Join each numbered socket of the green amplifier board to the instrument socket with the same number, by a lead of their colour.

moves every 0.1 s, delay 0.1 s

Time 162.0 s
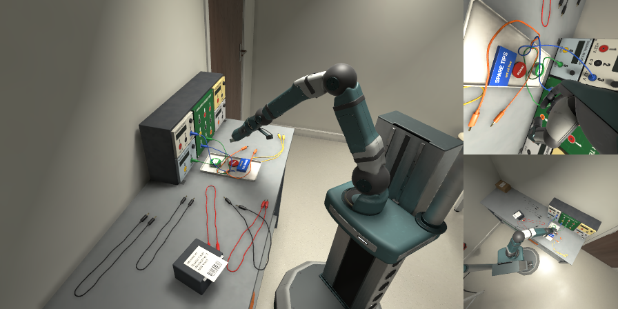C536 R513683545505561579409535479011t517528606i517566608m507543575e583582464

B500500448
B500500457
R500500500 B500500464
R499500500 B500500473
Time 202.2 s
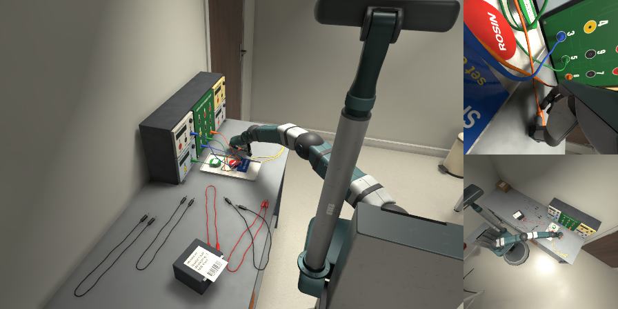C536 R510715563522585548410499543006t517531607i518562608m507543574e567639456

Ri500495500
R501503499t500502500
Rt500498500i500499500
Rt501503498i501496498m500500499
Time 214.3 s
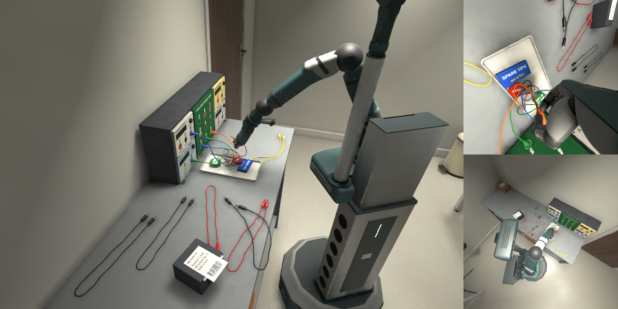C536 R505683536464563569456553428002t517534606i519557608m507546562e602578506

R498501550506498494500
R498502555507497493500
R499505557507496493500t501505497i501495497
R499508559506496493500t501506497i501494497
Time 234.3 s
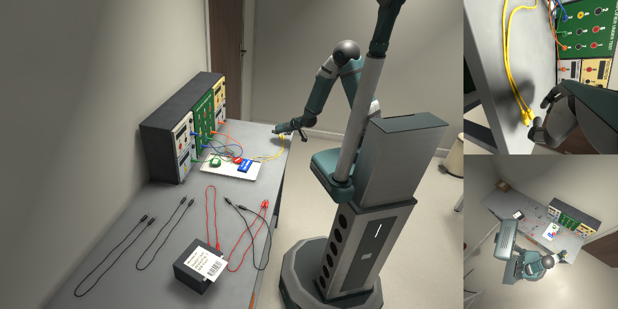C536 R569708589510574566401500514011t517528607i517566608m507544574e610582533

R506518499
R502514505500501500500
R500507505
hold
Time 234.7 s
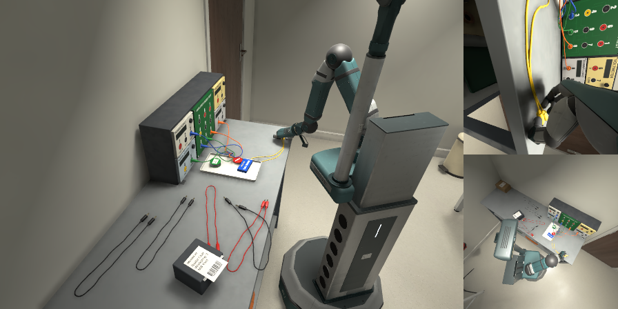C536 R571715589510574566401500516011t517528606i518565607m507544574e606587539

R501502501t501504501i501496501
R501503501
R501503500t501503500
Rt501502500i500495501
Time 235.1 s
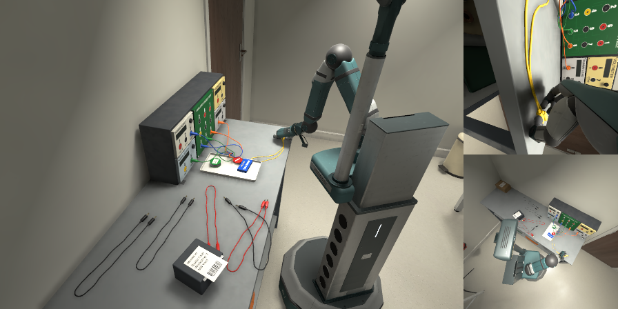C536 R571715589510574566401500516007t517531607i518563607m507544574e606587539

Rt501502500i500495500
Rt500499500
Rt501497500i501495500
Ri501495500
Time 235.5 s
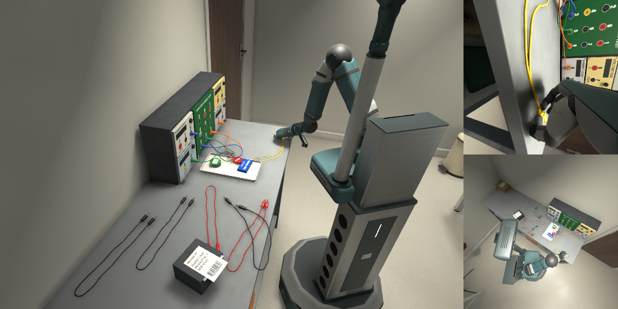C536 R571715589510574566401500516005t517532606i518561608m507544574e606587539

Ri501495500
Ri500495500
Ri500495500
hold
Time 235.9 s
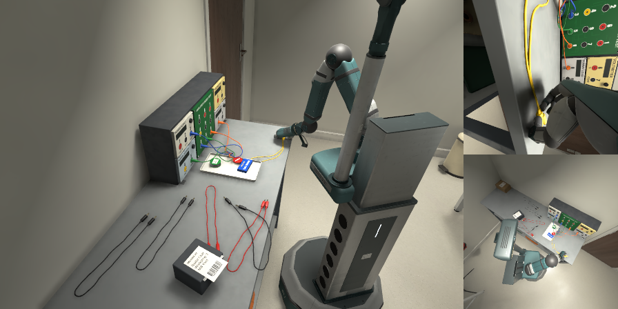C536 R571715589510574566401500516006t517529606i518557608m507544574e606587539

Ri501495500
hold
Ri500497500
Rt500505498i500497498
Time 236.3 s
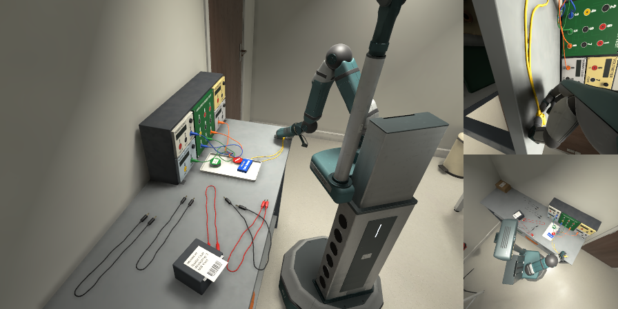C536 R571715589510574566401500516006t518529607i519556608m507544574e606587539

Rt500509497i501493496m500500497
Rt501511495i502490494
Rm500500497
Rt502509495i502489495m500500497
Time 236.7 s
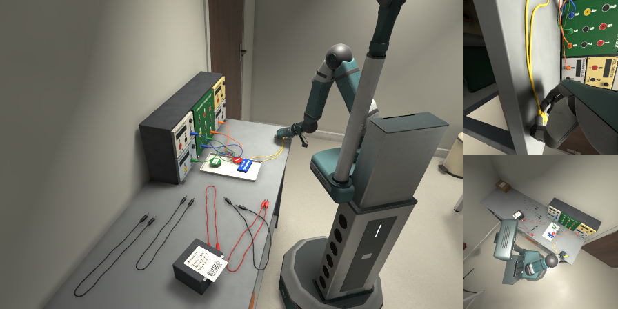C536 R571715589510574566401500516003t517532607i519557608m507544571e606587539

Rt502509495m500500497
Rm500500497
hold
Rt502509494m500500497
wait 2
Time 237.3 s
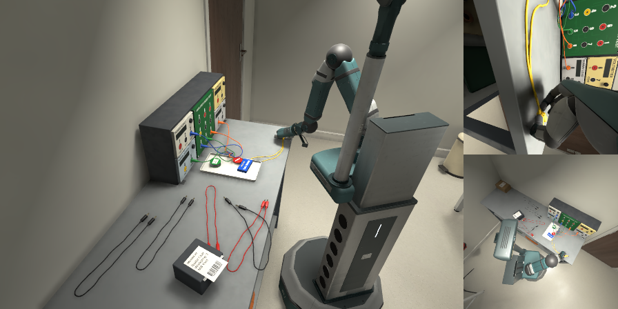C536 R571715589510574566401500516003t517533607i518557608m507544566e606587539

R501495500i503488494m500500497
R501485500
R501472500t501508495i500489494m500501498
R501465500t501504498i494493497
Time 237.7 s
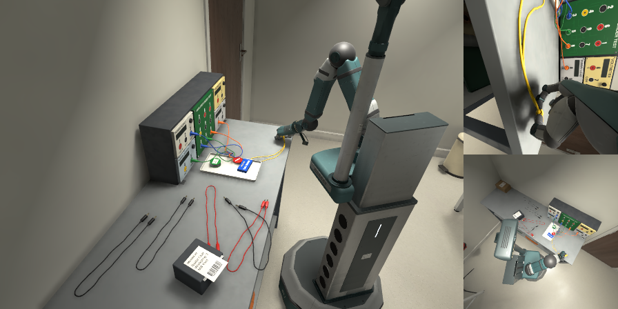C536 R571710589511574566401500516001t517534606i527555608m507544563e608584536

R500469500i494494497
R500478500i500492496
R500489501i501491495
R500496501
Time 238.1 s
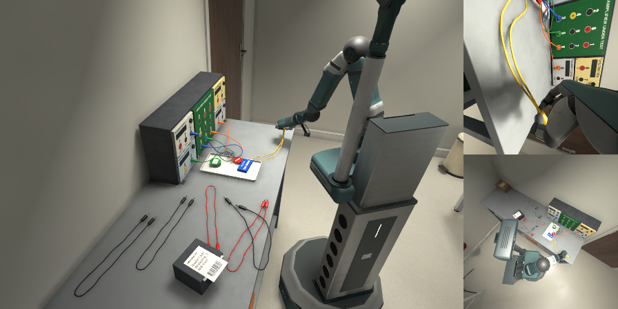C536 R571699589511574566401500516002t517534606i519557610m507545563e617577525

hold
hold
hold
hold
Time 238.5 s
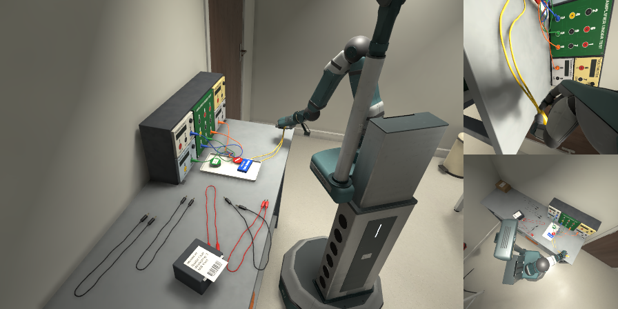C536 R571698589511574566401500516002t518534606i518557610m507545563e618576525

hold
R494498494500497499500
R486495486501493497500
R476492477501488496500
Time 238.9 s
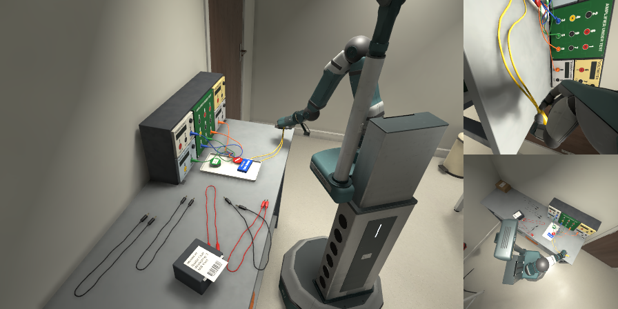C536 R569698588510574566401502512002t518534606i518557610m507545563e618576524

R468490470501485495500
R462489464502482493500t501505498i502490495
R458487460502480493500t501506498i502489494
R456487458502479493500t501507497i502489493
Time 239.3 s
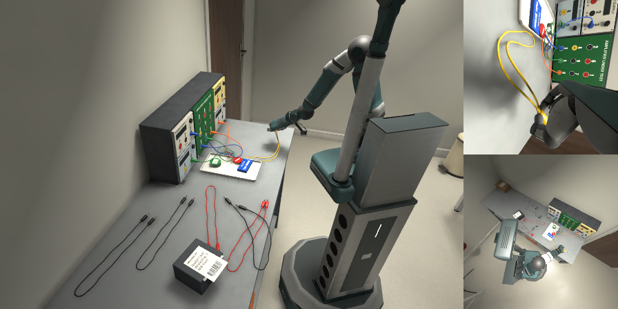C536 R555693575500572570401511488001t518534606i519556610m507545563e618574517

R456488458503479493500t501508496i502488493
R456489458503480493500t501510495i503488492
R456491457503480494500i502487492
R455494456503480494500
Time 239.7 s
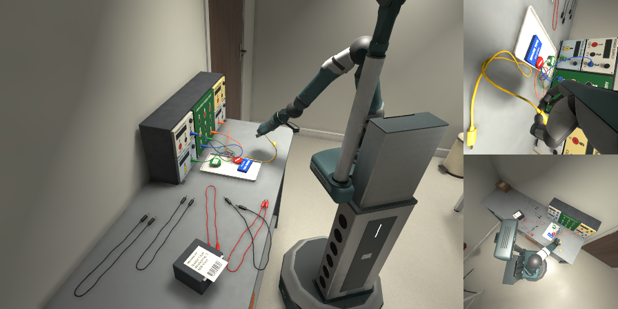C536 R536688558486569571411522460001t517534606i519555609m507545563e617573511

R455497457504481494500
R455500457504481494500
R455502456504482495500
R455505456504482495500
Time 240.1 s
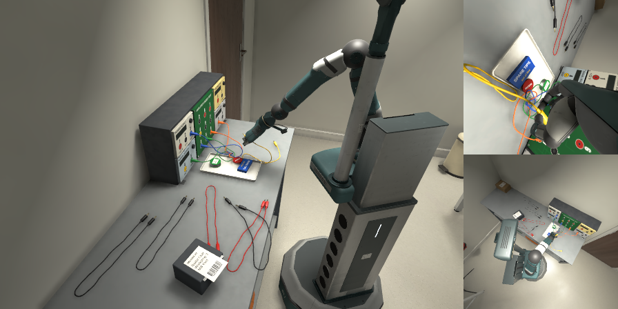C536 R516687540472567569428533439001t517534606i520555609m507545563e609575508

R456508456505483495500
R456510457505483495500
R457512457505484496500
R458514458504485496500
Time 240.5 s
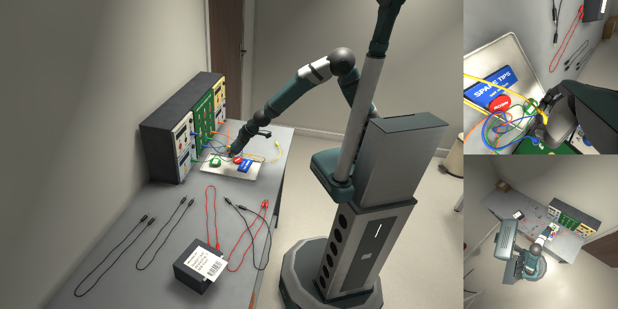C536 R497690523460565565449543426001t517534606i520555609m507545563e596581504

R458515458504485496500
R459514460505486496500
R460513463504487497500
R464512471504490498500
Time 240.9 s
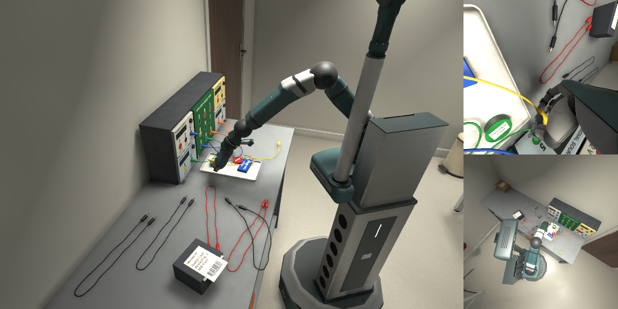C536 R478696506451564560469551420001t517534606i520555609m507545563e581591499

R469512482503493498500
R472511493502496499500
R474510500
R478509504
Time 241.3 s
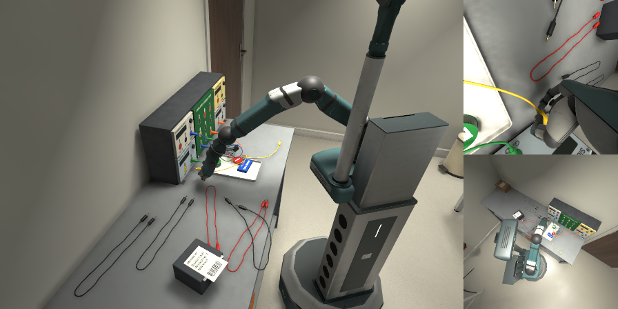C536 R464702500448563558478555420001t517534606i520555609m507545563e571603496

R483507504501500500500
R491504502
R497501501t502507497i500491495
R500499500500500501500t502504498i500493496
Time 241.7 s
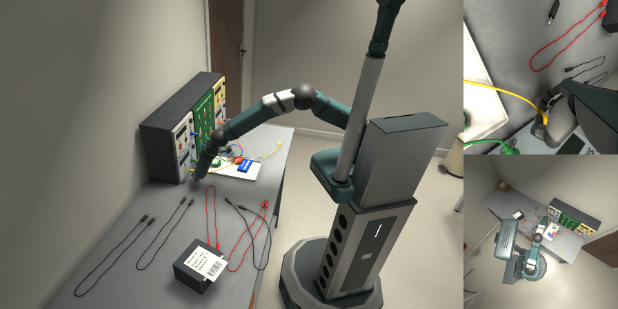C536 R458704501448563558478556420001t517534606i520555609m507545563e566611496

Rt501504498
hold
hold
R509500498500499500500
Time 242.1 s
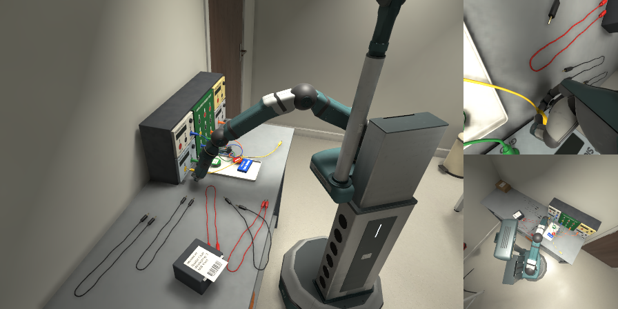C536 R458704501448562558478556420001t518534607i519555610m507545563e566611496

R517500495
R524499493499500501500
R530499491498501501500
R534499489495505503500
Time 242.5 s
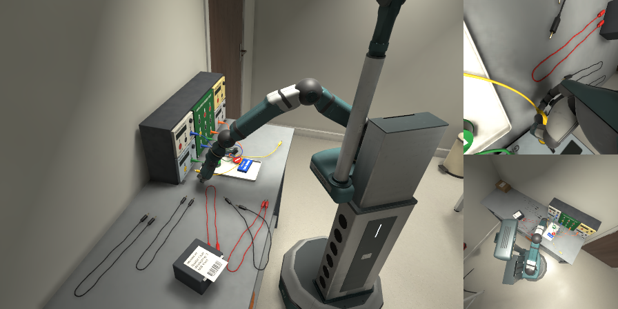C536 R466704499447562557478555419001t518534607i519555610m507545563e569605495

R537498486490511506500t501506497i501491495
R543497482484516509500t501507496i501490494
R548496480480519511500t501508496i501489494
R550496480477519511500t501509495i502488493
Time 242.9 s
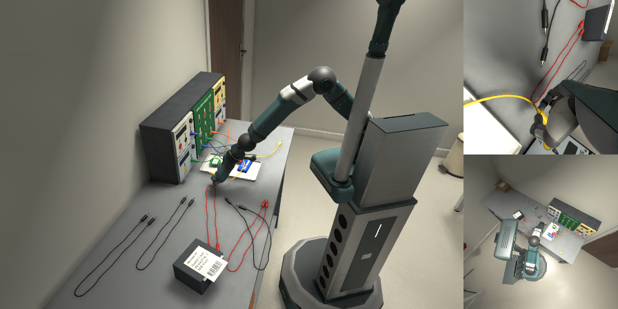C536 R483703492450567555457536417001t518534606i519555609m507545563e579594494

R547498481477517509500t501510495i503487492
R535504486482512507500
R523511491487508505500
R512518495493504502500
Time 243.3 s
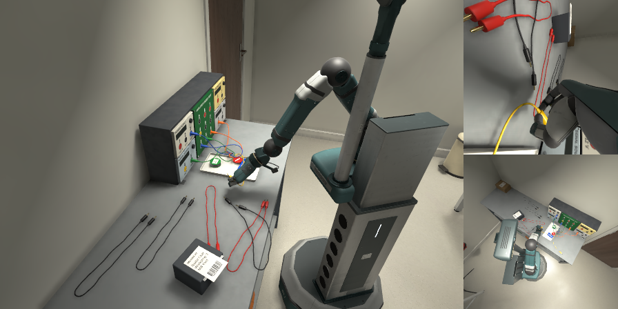C536 R501704484451575544436504423001t518534606i518555609m507545563e589586492

R505522498t500508495i502489493
R501521499499500500500t500505497i502492495
R500518500t500504498i500493496
R500510500500500500500
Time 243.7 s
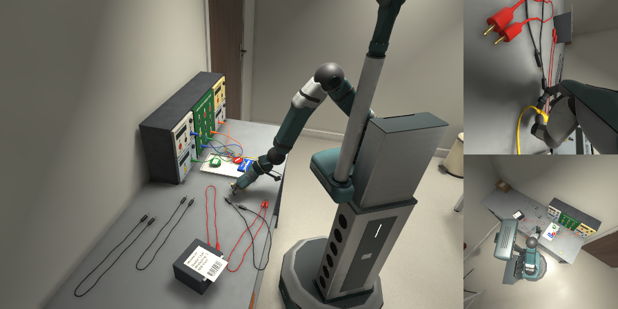C536 R503713483451577542434500425000t516534606i522555609m507545563e584590491

R501503500
hold
hold
R500500500i501494497
R500499500t500501499i500498499
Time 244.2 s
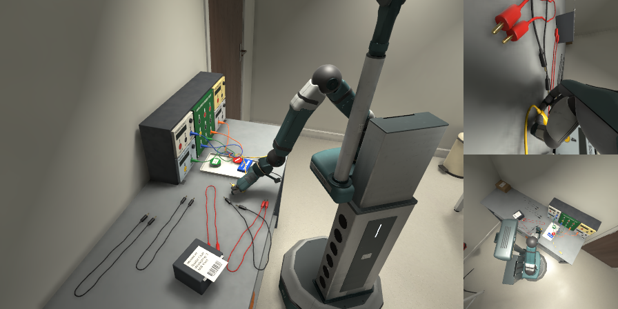C536 R503714483452577542434500425001t517534607i518555609m507545563e582592490

R500498500t500499500i500501500
R500495500t500496501i500503500
R500487500t500494501i500504499
R501479500t500491499i499511498m500499505
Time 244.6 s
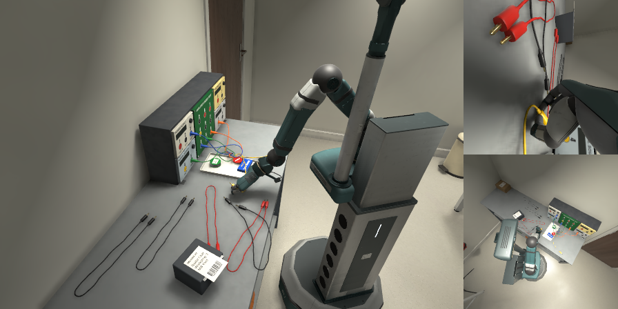C536 R503713483452577542434500425004t517532607i518558610m507545563e583591490

R502477499t500494499i499509498m500498507
R503479498500499500500t501500499i499505499m500499509
R502488498
Ri500499500m499501504
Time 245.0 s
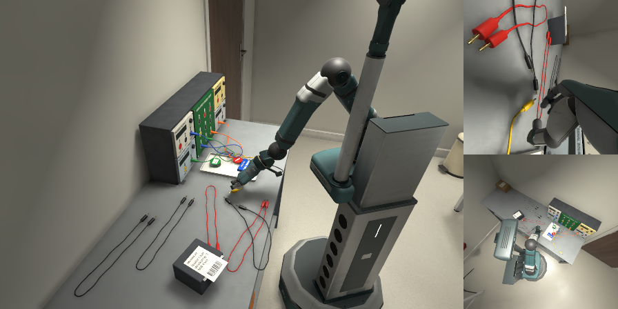C536 R504704483451576542435500424015t517525606i517567608m507543570e590585491

hold
Rt500501500m500500502
Rm500500501
hold
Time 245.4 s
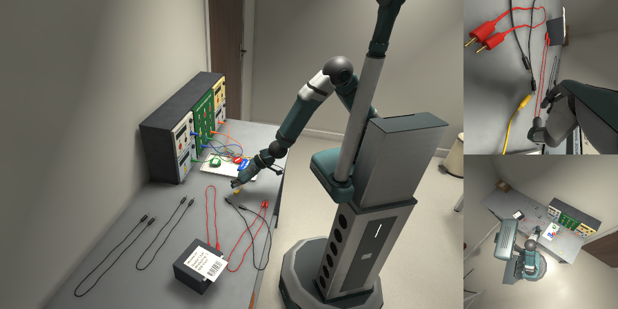C536 R504703482451576542435500424012t518528606i517566608m506544573e591585491

hold
hold
hold
hold
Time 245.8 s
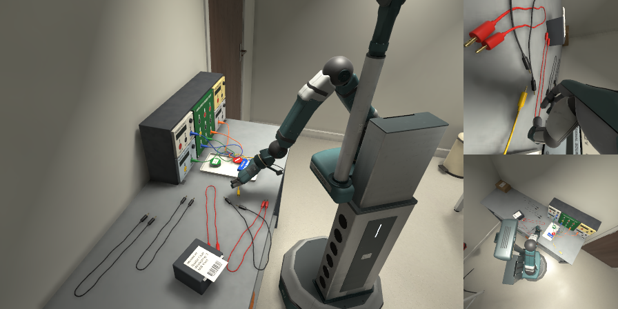C536 R504704482451576542435500424011t517528606i517566608m506543574e591585491

hold
hold
hold
R502497505497504497500
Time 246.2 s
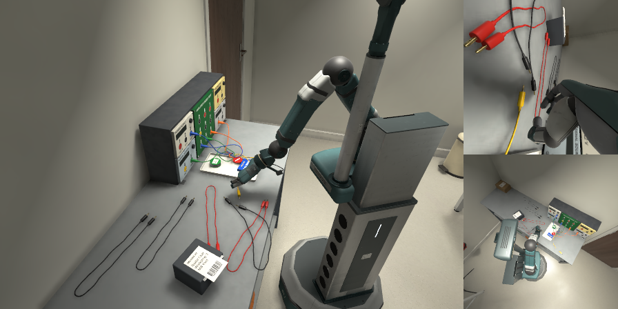C536 R504704482451576542435500424011t517528606i517566608m506543574e591585491

R505494510494508494500
R507491515490513490500
R509489520487518487500
R511488524486522485500
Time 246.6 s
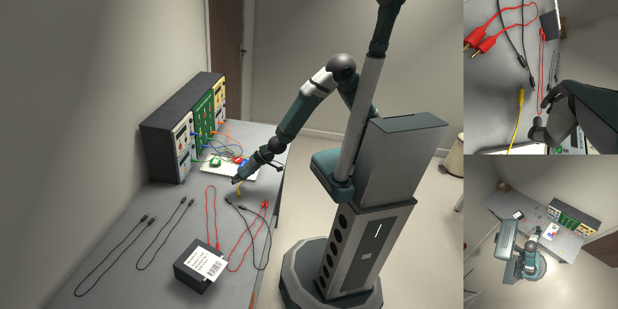C536 R506702486463584540427500432011t517528606i517566608m506543574e594582493

R512487526485525484500
R512486527485527484500
R512487528486528484500
R512488528487528485500
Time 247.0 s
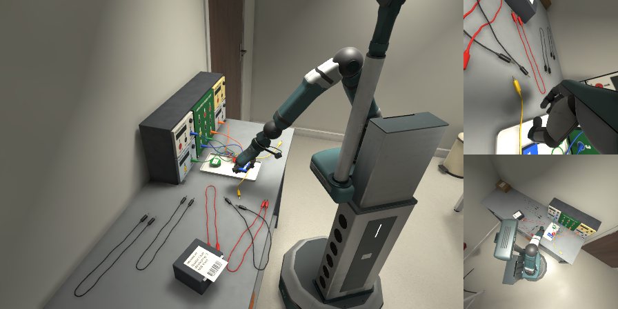C536 R513697496497596526407507463011t517528606i517566608m506543574e600579498

R512488528488529486500
R513489528489529486500
R513490529490529486500
R513490529491530487500
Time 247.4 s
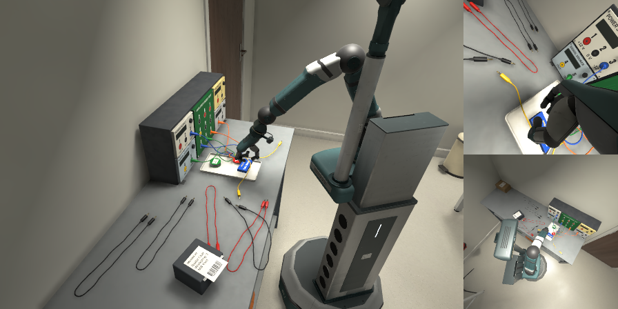C536 R520691506525597503403525502011t517528606i517566608m506543574e603577502

R514490528492530487500
R515489528492531487500
R514490527493531487500
R513491525494528488500
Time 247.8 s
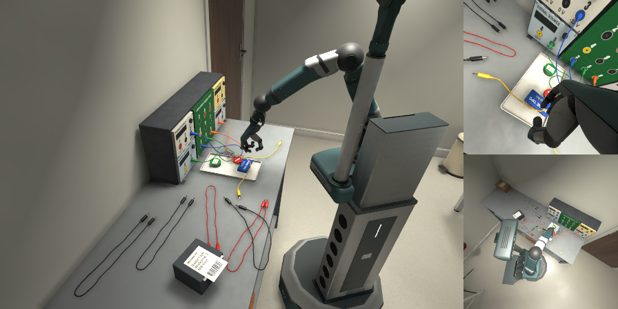C536 R526687517538589475420545540011t517528606i517566608m506543574e603578506

R512492522496525489500
R510494516497519492500
R506496510498512495500
R503499505499506497500
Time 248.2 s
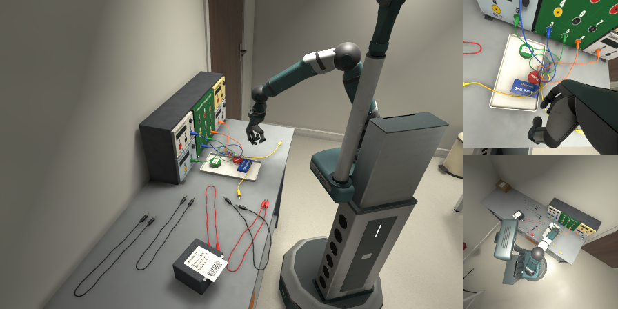C536 R531683526537581454448559562011t517528606i517566608m506543574e602578511

R501500502
hold
hold
B500500497
B500500487
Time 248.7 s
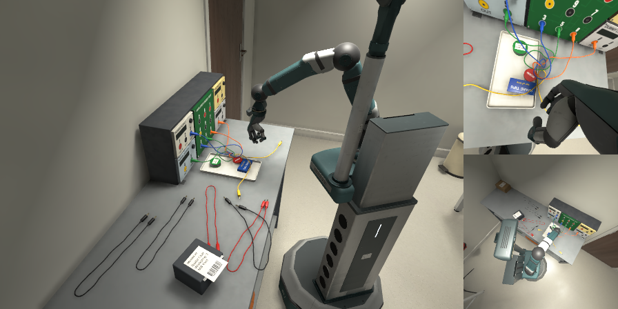C536 R532682527537579451453561564011t517528606i517566608m506543574e602579511

B500500472
B500500457
R501500501 B500500445
R501500501 B500500437
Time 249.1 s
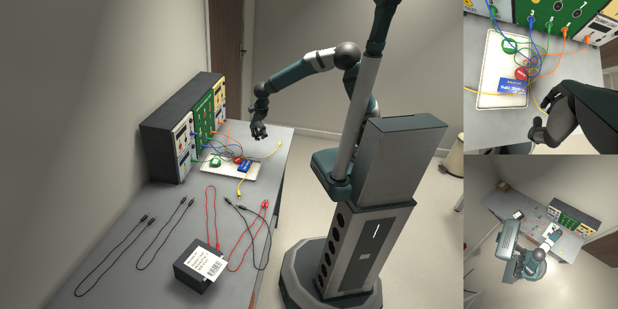C536 R536682535533579449458561567011t517528606i517566608m506543574e604579514

B500500431
B500500429
B500500429
B500500433
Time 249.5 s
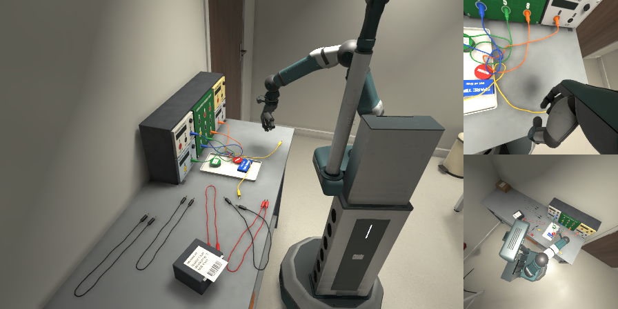C536 R548682556522579443473561574011t517528606i517566608m506543574e611579521

B500500441
B500500451
B500500464
B500500478
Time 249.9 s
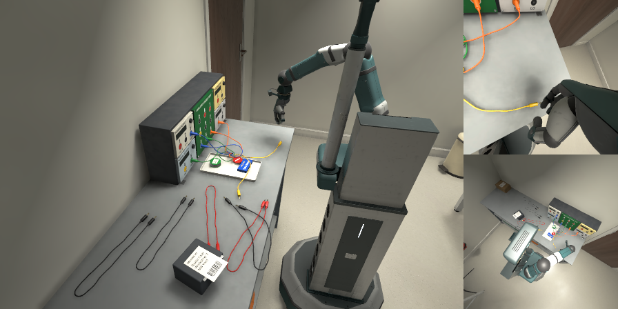C536 R563682572511579440487561578011t517528606i517566608m506543574e619579526

B499500492
R499500499 B493500499
B482500501
R499499498 B469500501
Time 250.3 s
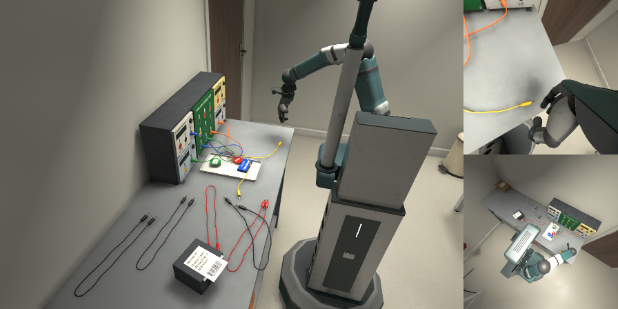C536 R567683574509579439490561578011t517528606i517566608m506543574e620579526

B457500500
B449500500
B443500500
B439500500
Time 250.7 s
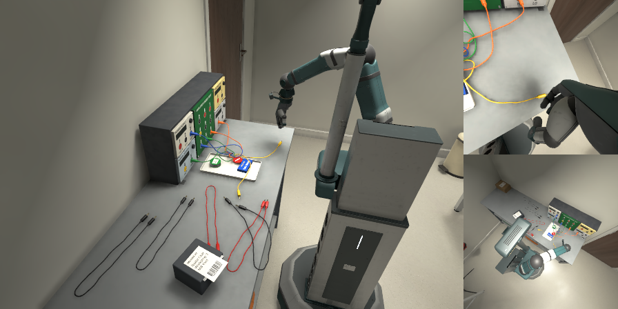C536 R561682557509579440490561578011t517528606i517566608m506543574e615579510

B436500500
B437500500
B441500500
B448500500
